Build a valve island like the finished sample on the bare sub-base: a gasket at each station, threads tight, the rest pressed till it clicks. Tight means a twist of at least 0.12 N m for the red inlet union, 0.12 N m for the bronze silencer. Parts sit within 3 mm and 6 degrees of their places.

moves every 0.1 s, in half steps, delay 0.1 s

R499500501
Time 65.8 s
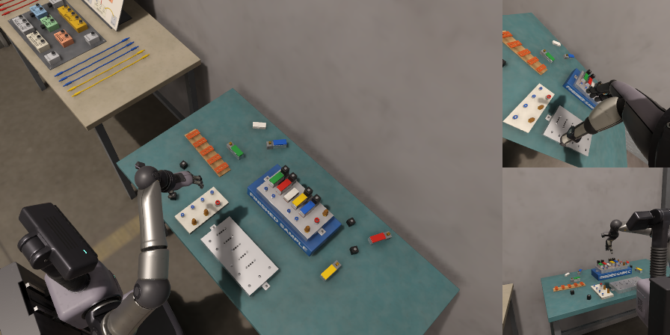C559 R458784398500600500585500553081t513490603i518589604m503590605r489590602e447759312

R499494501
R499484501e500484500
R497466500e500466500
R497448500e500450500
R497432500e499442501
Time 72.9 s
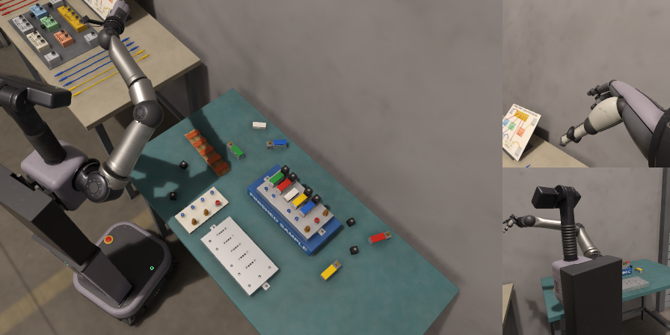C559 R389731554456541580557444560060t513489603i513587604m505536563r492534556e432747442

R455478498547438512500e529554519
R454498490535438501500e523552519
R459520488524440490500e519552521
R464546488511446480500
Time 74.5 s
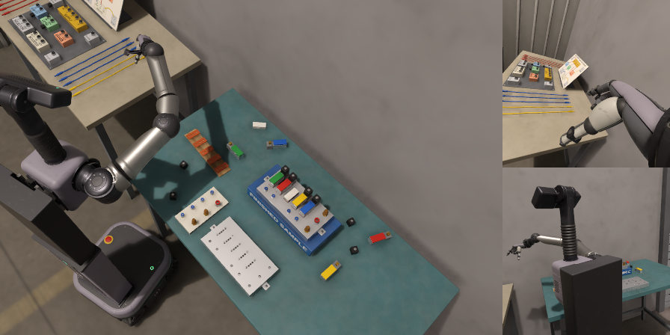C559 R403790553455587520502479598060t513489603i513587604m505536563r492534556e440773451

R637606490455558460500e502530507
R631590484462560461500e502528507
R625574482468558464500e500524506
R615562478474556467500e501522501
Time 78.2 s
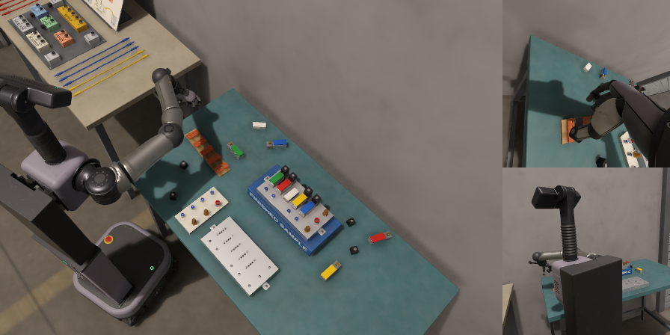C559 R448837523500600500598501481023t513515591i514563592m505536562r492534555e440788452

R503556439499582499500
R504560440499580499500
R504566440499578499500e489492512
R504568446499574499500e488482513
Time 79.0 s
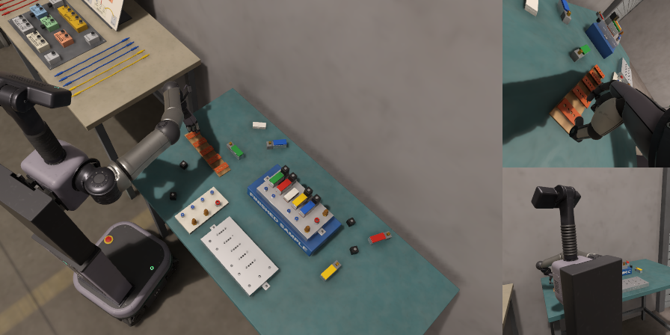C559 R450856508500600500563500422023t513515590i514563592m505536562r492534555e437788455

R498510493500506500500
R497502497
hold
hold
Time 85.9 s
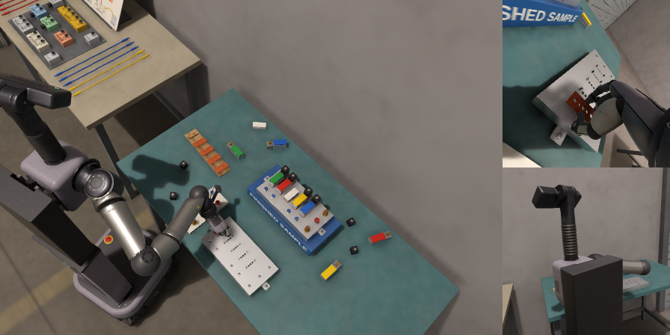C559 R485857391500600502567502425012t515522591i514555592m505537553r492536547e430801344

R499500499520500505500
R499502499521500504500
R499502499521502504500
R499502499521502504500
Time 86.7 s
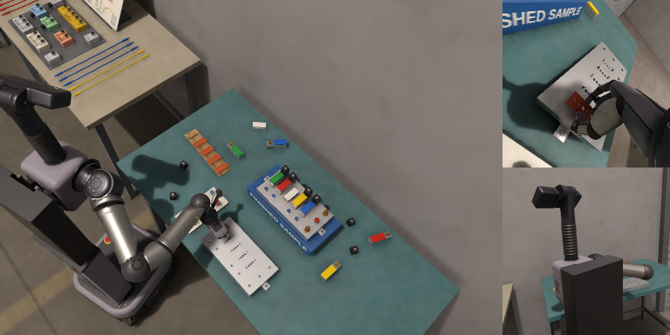C559 R485858391496598522566519427012t515522591i514555592m505537553r492536547e423804340

R499506501
R499506501
hold
Rt499504497
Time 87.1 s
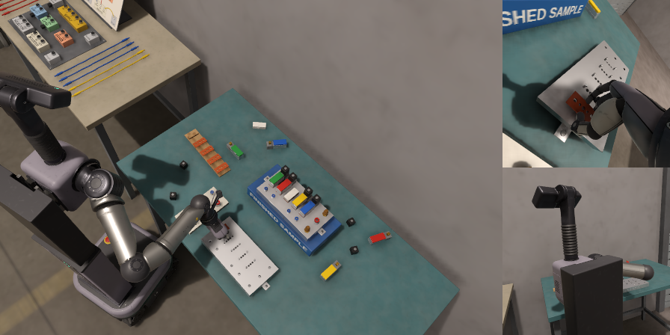C559 R485859391496597522566519427012t515522591i514555592m505538553r492536547e422805340

hold
hold
R499502501
R499504501
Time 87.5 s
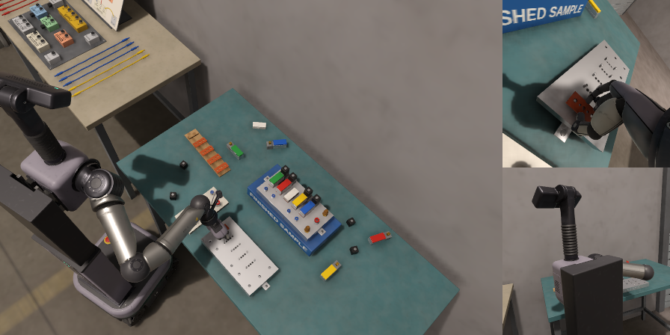C559 R485859391496597522566519427012t514522591i514555592m505537553r492536547e422805340

hold
hold
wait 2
Rt500502499i501497499
Rt499500500i500499500
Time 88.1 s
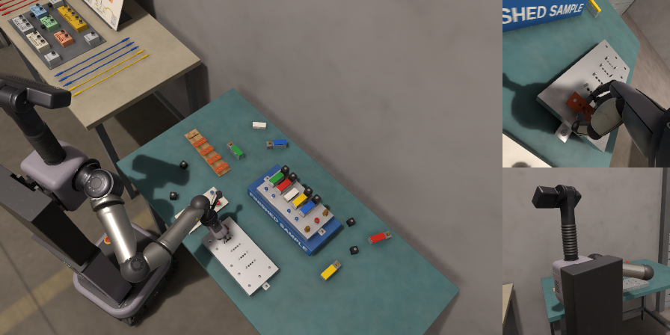C559 R485860391496597522566519427012t514522591i514555592m505537553r492536547e422805340

Rt500498500i500501500
Rt500497500i500503500
Rt499496500i499504500
Rt499493500i499508499m500499502r500499502
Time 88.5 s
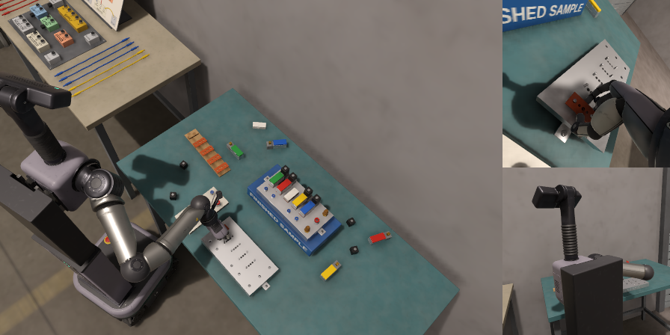C559 R485860391496597522566519427015t514520591i514557592m505537553r492536547e422805340

Rt499496500i499506499m500500505r500499504
Rm500500506r500499504
Rm500500505r500499505
Rm500500505r500499505
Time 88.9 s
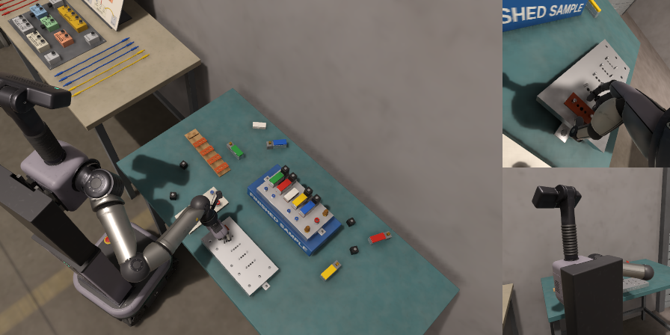C559 R485860391496597522566519427023t513515591i513564591m505537558r492535551e422805340

R500494503
R500484503m500500503
R497470511r500500501
R492458526r500500501
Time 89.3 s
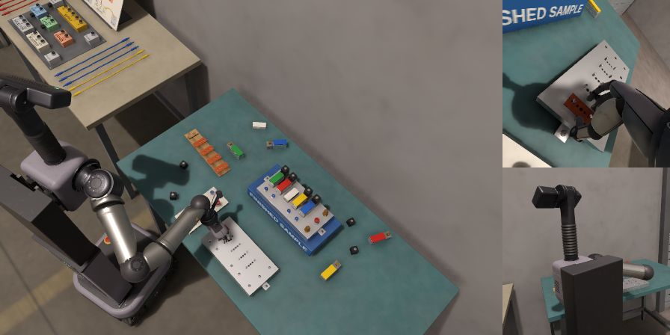C559 R485858391496597522566519427023t513515591i513564591m505537562r492534555e423804340

R484454557497502500500
R475458595494502500500
R466468631492502500500
R460480655490502499500
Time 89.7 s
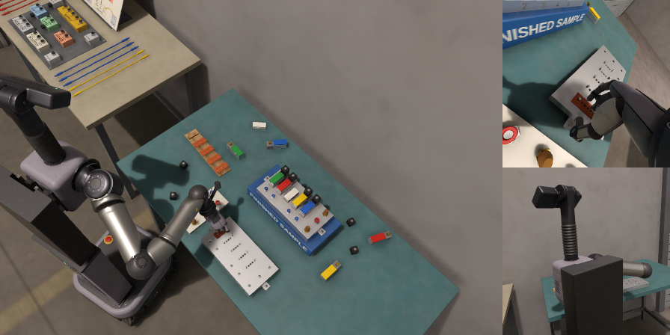C559 R482852402496598520565518426023t513515591i513564591m505537562r492534555e431803345

R454488667489502497500
R453494671489502497500
R452496669489502497500
R454496669489502497500
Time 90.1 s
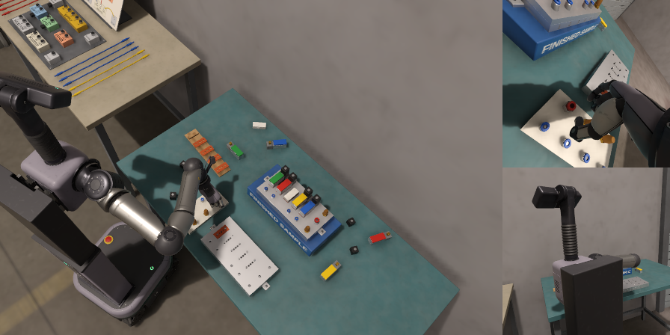C559 R477851424497599516565514425023t513515591i513564591m505537562r492534556e447796359

R453496671489502497500
R452496672490502499500
R450496674490504499500e515448716
R449496675493502499500e492470705
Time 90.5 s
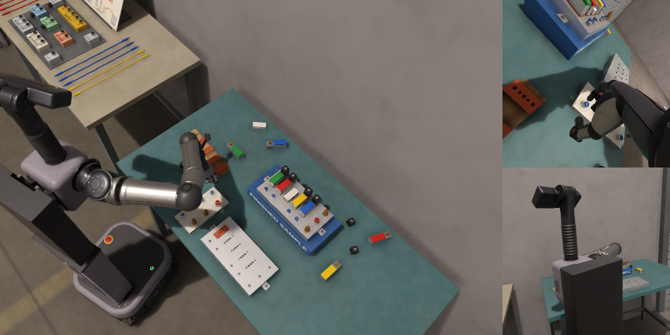C559 R471851449499600509564508423023t513515591i513564591m505537562r492534556e461782389

R447496674491502497500e472490697
R447498674493502499500
R449504670493502499500
R451514661493502499500
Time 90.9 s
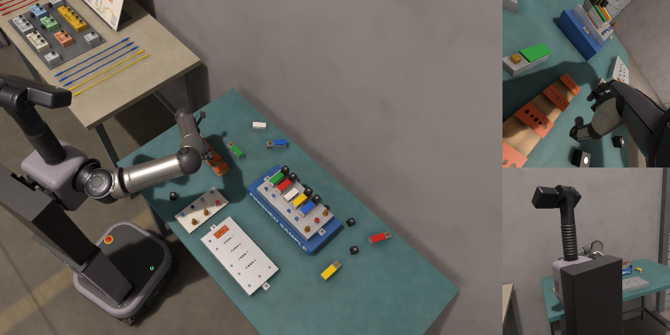C559 R464851478500600503562503422023t513515591i513564591m505537562r492534556e457778427

R458526637493502499500
R468538597
R480538558
hold
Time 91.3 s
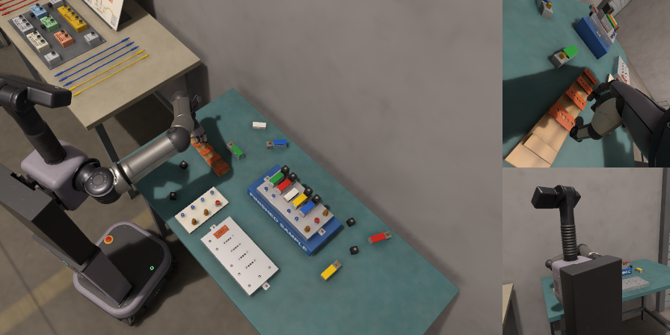C559 R459855495500600500561500421023t513515591i513564591m505537562r492534556e448782443

R496514510
R497504503
hold
hold
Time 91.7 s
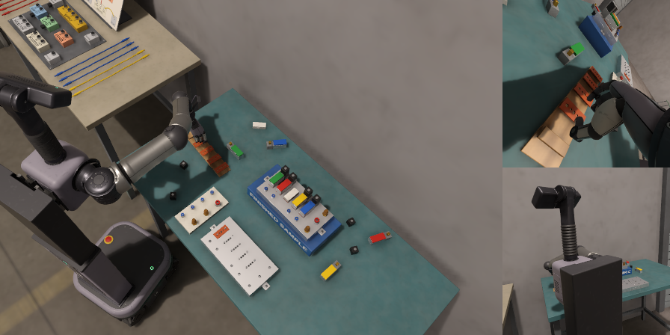C559 R458858498500600500561500421023t513515591i513564591m505537562r492534556e445785447

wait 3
R497496497
hold
hold
R497498497
hold
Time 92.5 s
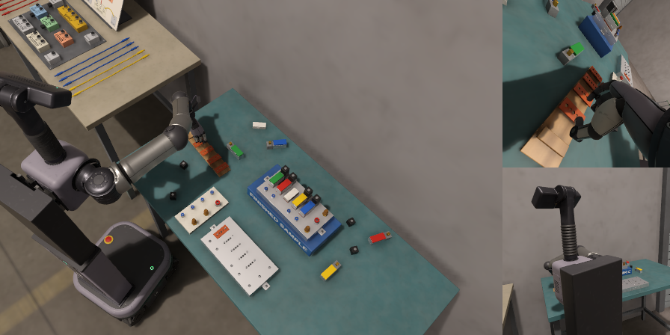C559 R458857497500600500561500421023t513515591i513564591m505537562r492534556e445784447

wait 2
R496508499
R494522497499500501500e500520500
R494536497
R496542499
R499540499
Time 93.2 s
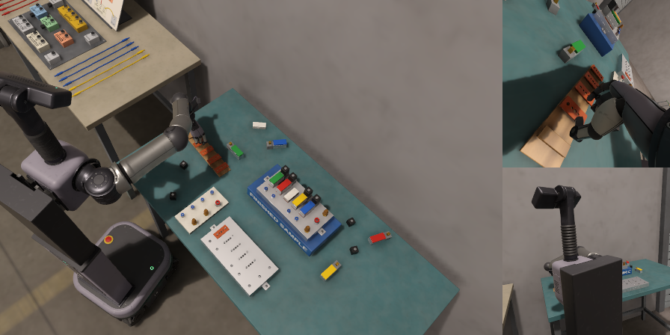C559 R458860497500600500561500421023t513515591i513564591m505537562r492534556e445786447

R499532499
R499520499
hold
hold
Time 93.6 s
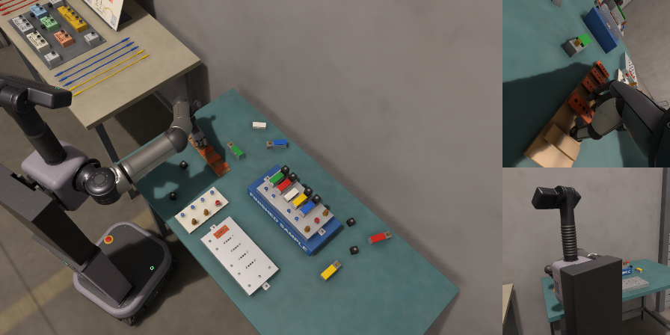C559 R458866497499600500561500421023t513515591i513564591m505537562r492534556e444790448

hold
hold
hold
hold
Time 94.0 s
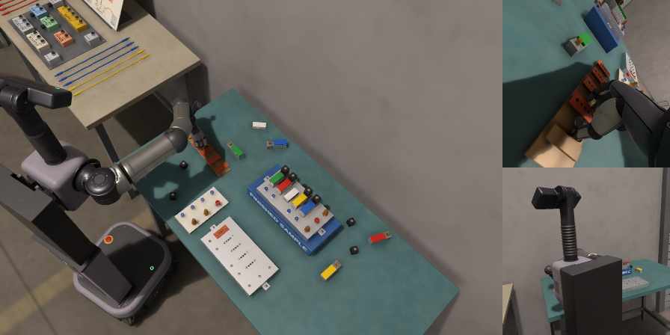C559 R458866497499600500561500421023t513515591i513564591m505537562r492534556e444790448

hold
hold
Rt501505500i501495500
R497500500
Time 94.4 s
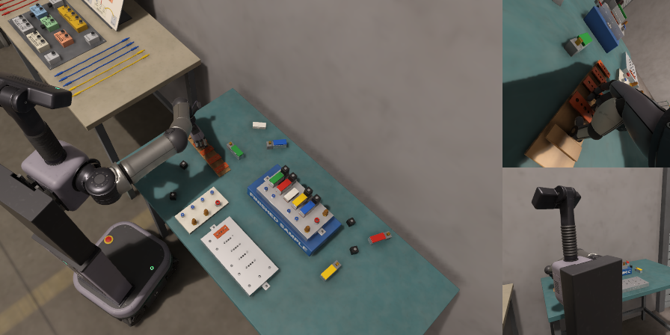C559 R458866497499600500561500421023t513515591i513564591m505537562r492534556e444790448

hold
Ri500495500
Ri500495500
Rt500502499i500495500
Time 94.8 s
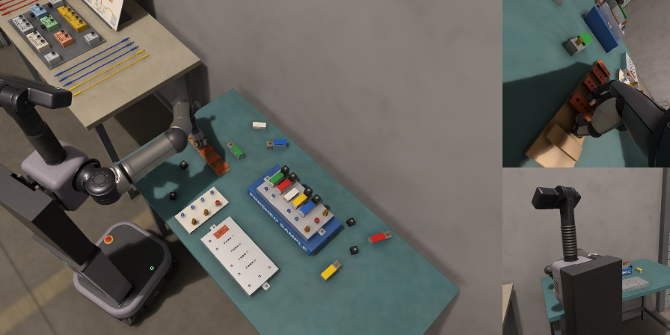C559 R458866497499600500561500421015t514520591i514558591m505537562r492534556e444790448

Rt500498500i500499500
Rt500501499i500498499m500500499r500500499
Rt501504499i501497498m500500497r500500497
hold
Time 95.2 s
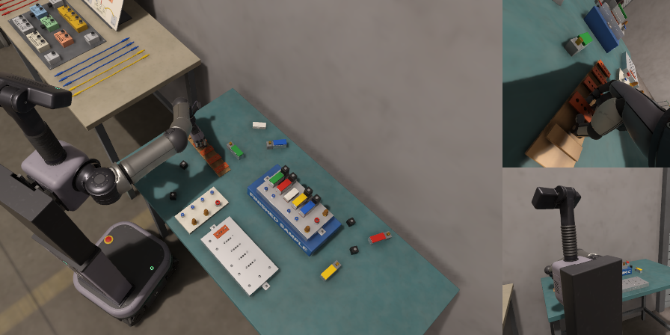C559 R458866497499600500561500421015t514519591i514556591m505537562r492534555e444790448

R497496500t501505499i501495499m500500497
R497488500t500505499m500500497r500500498
R498476496500496500500r500500498
R502458480500486500500i501495498m500500497r500500498
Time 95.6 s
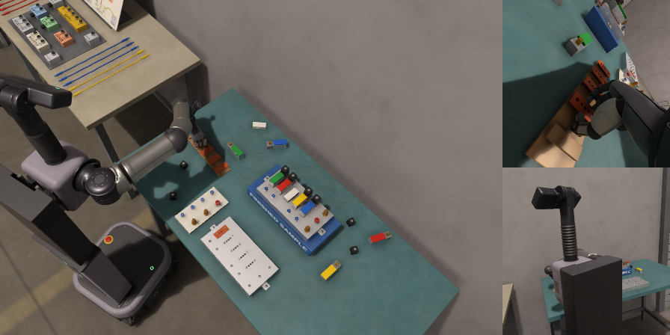C559 R458866497499600500561500421013t515521591i515555592m506537558r492534552e444789448

R509448462501472499500r500500498
R518448440501452499500e556448421
R524458420500438500500m500500498r500500498
R526472409500428500500
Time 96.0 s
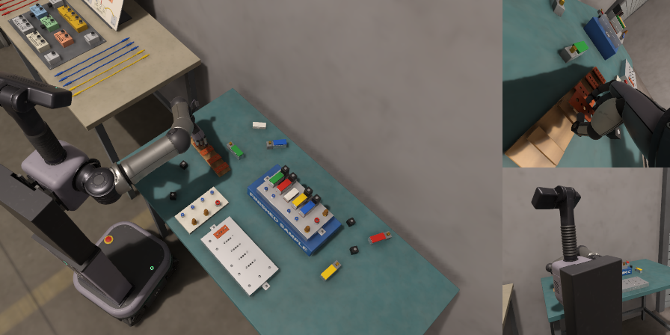C559 R459860493500600500570500429013t514521591i515555592m506537556r492534550e449784442

R528480405499424499500
R526488403499422499500m500501498r500501499
R525490402499420501500e539482352
R525492402499420501500e532500337
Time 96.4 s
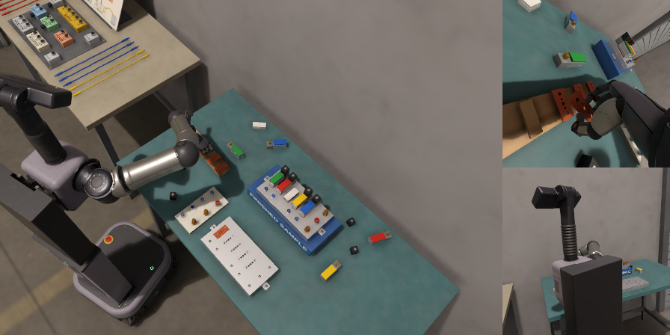C559 R464856479501600500592499460013t514521591i515555592m506537554r492534549e458777424

R525492402499422501500
R525492402500422500500r500501499
R525492405500422500500
R523494406500420500500
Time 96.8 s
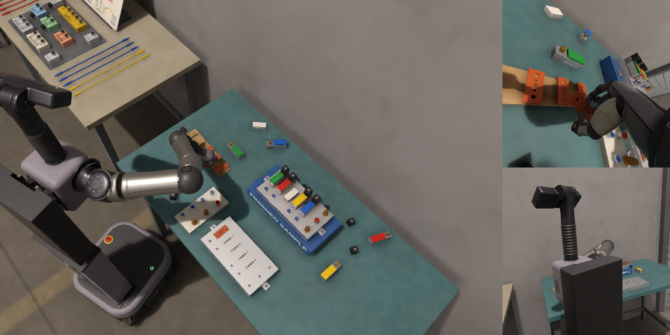C559 R469855462500600499600500505013t514521591i515555592m506538553r492535548e461779390

R522494408500420500500
R522496408500420500500
R525496405500420500500
R529494403500420500500
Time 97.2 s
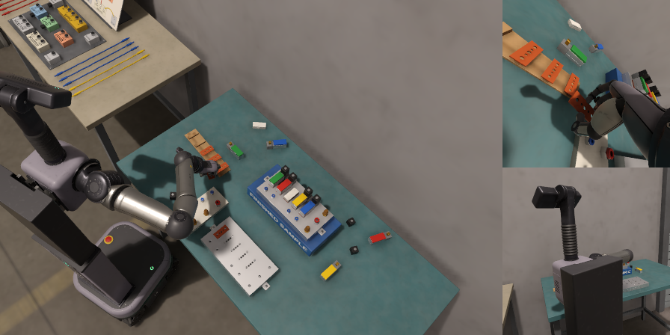C559 R472854450499600500591501541013t514521591i515555592m506538553r492536547e452794366

R532494400500420497500
R533494399500420497500
R533492399501422496500
R533492402501422499500
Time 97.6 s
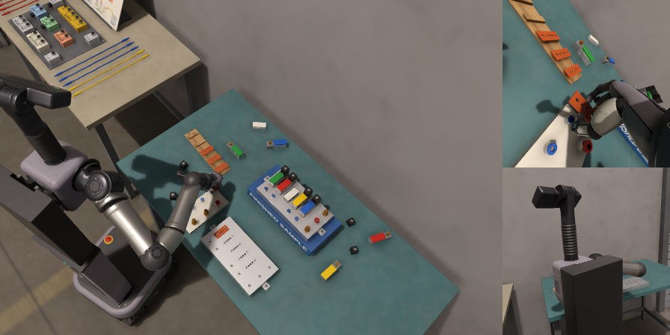C559 R476854435498600499567502574013t514521591i515555592m506538553r492536547e434807348

R533490404501422499500
R532490406501420499500
R532490406501418499500e491510497
R530490407501418499500
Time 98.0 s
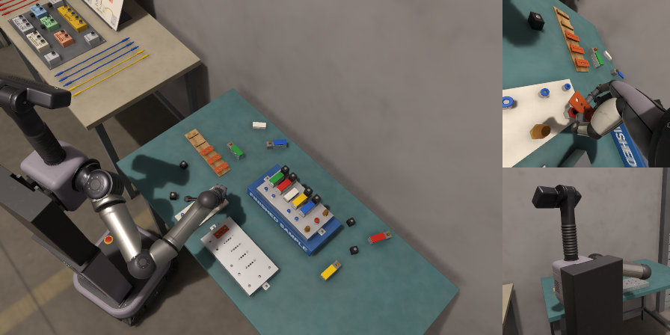C559 R481853420499600499533502595013t514521591i515555592m506538553r492536547e427806343

R530490407503418500500
R528492407503418500500
R528492407500418500500
R529496406500420500500
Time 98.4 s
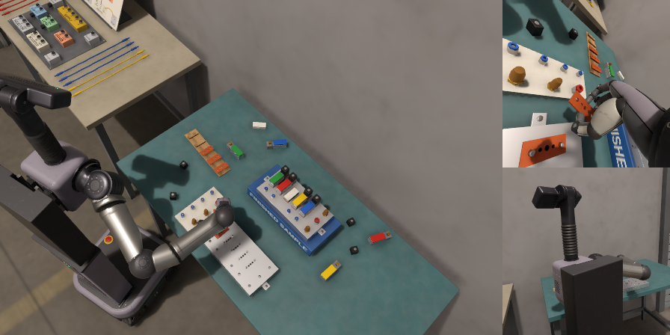C559 R486852404500600500486500599013t514521591i515555592m506538553r492536547e430806345

R529500409500420500500
R526510415500426500500
R524518426500434500500
R517528444499452499500
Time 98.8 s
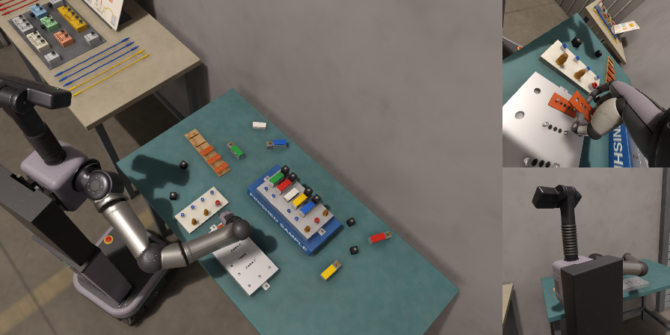C559 R490852391500600500452500588013t514521591i515555592m506538553r492536547e435804348

R510532463497468500500
R504524482
R501514493
hold
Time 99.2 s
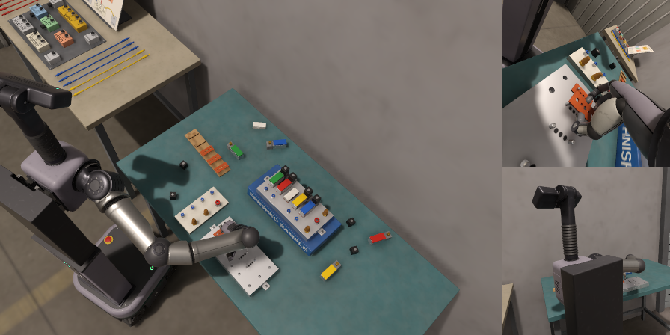C559 R492856384500600500434500575013t514521591i515555592m506538553r492536547e440801352

hold
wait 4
R499500504
R499500504501500499500t501504498
hold
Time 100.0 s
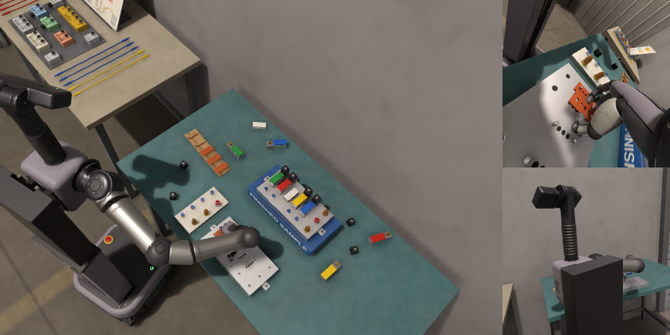C559 R493857384500600499433500575013t514521591i515555592m506538553r492536547e440801352

hold
hold
R499504501
R496510502503500500500
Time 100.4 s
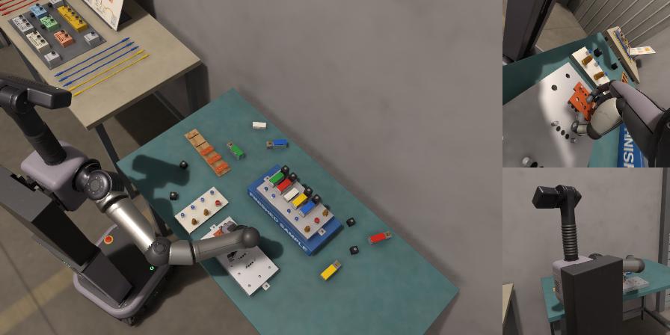C559 R493857384500600500433500575013t515522591i515556592m506538553r492536547e440801352

R496512502
R497512500
R499510501501500499500
R499508501
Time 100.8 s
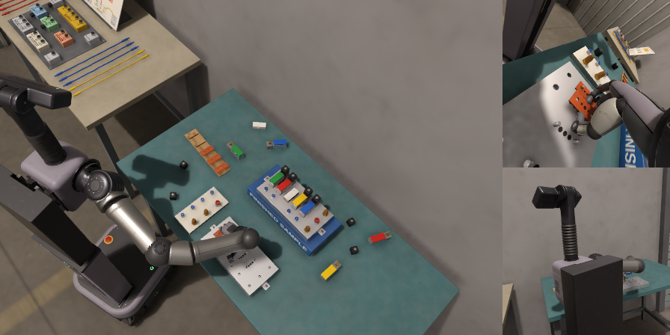C559 R492859384500600501433499575013t515522591i515556592m506538553r492536547e440802352

hold
hold
hold
hold
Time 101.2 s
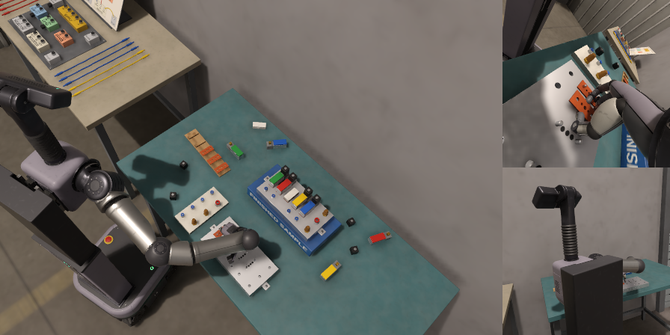C559 R493860384501600502433499575013t515522591i515556592m506538553r492536547e440802352

R499502501
R499506501
hold
hold
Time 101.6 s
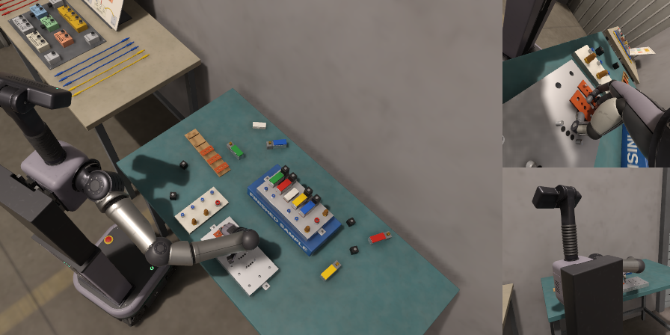C559 R493861384501600502433499575013t515522591i515556592m506538553r492536547e440802352

hold
hold
Rt500503499i500496498
Rt500501500i500498500
Rt500499500i500501500
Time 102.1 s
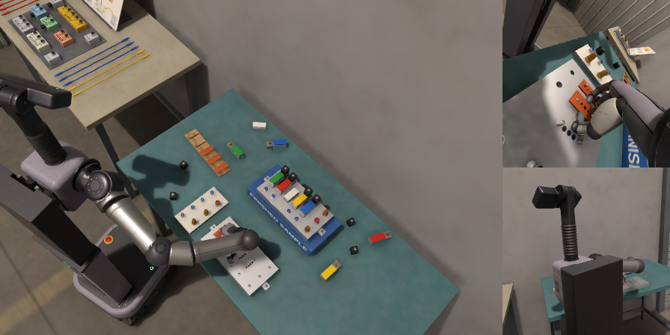C559 R493861384501600502433499575013t515522591i515556592m506538553r492536547e440802352

Rt500498500i500502500
Rt500496500i500503500
Rt500495501i500504500
Rt499495500i499505500m500499504r500499504
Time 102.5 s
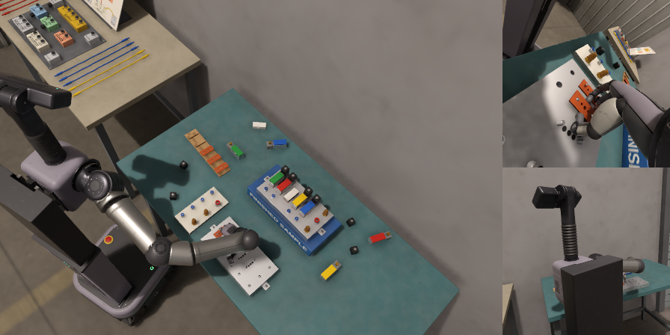C559 R493861384501600502433499575016t515520591i515558592m506538553r492536547e440802352

Rt499498499m500498506r500498505
Rm500499507r500498506
Rm500500505r500499505
Rm500500504
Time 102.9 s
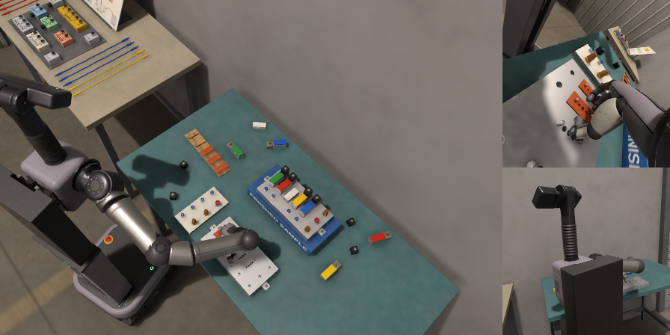C559 R493861384501600502433499575021t514516590i514563592m506536559r492534553e440802352

R499488501
R497476503e497504497
R495462511500508500500e491504492
R492454523500518500500e483508486
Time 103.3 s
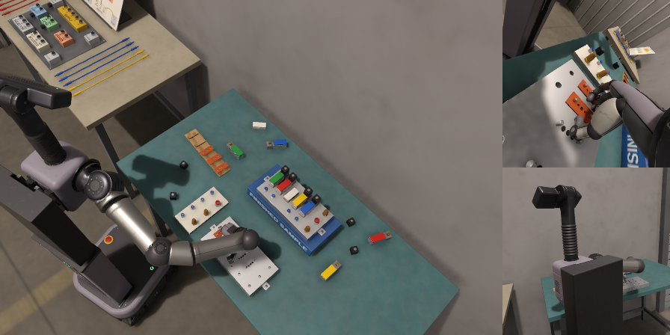C559 R492859384501600502433499575021t514516590i514563592m506536562r492534555e439802351

R488454544500538500500e473514479
R482462563500554500500
R479472577500568500500
R475480584500574500500
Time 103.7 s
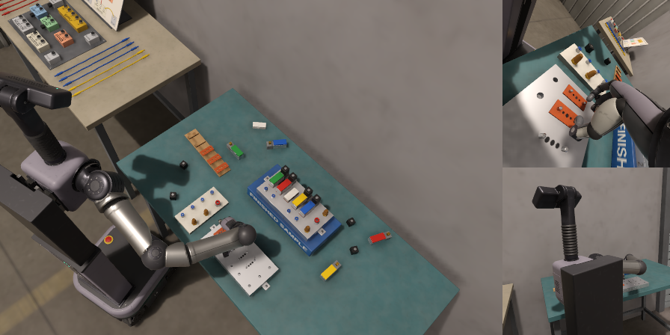C559 R491853390501600501449500586021t514516590i514563592m506536562r492534555e434805348

R475488587501578501500
R475492590501580501500
R475494590501580501500
R475496590501580501500e473500482
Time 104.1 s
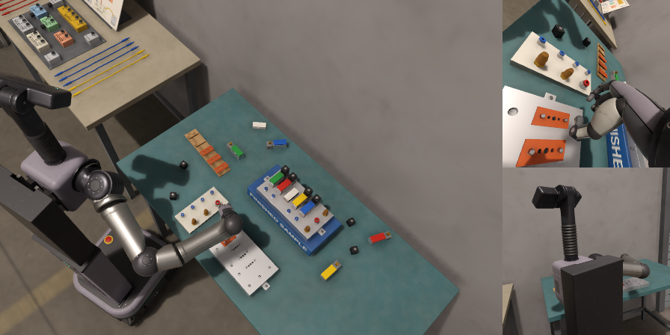C559 R488852401501600500481500598021t514516590i514563592m506536562r492534555e430806345

R475496590501580499500e481496488
R474498591501580499500
R474496591503578500500
R472496593503578500500
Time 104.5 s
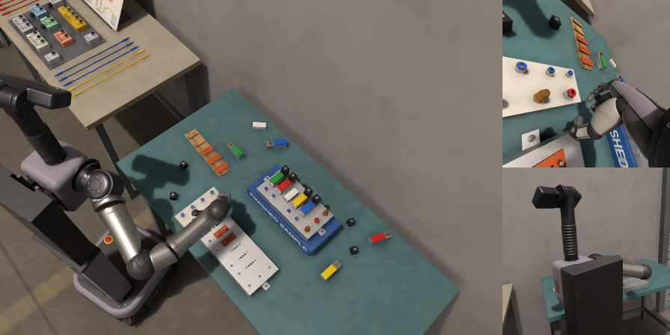C559 R485851414501600498523501597021t514516590i514563592m506536562r492534555e426805342

R472496593503578500500
R472496593503580500500e550496534
R475496593503580500500e565496548
R477494591504580498500
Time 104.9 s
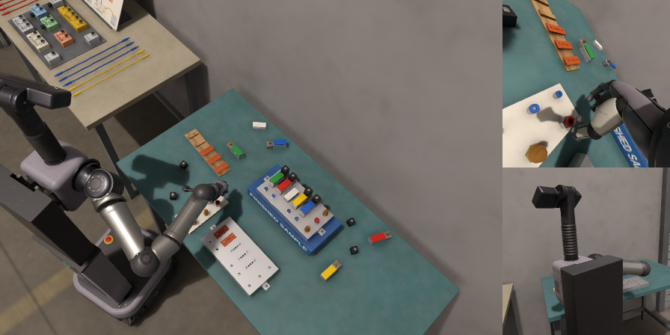C559 R480851429500600498563502577021t514516590i514563592m506536562r492534555e433803346

R478494590503580497500
R478494590503582497500
R478496590503582497500
R478496590501582499500
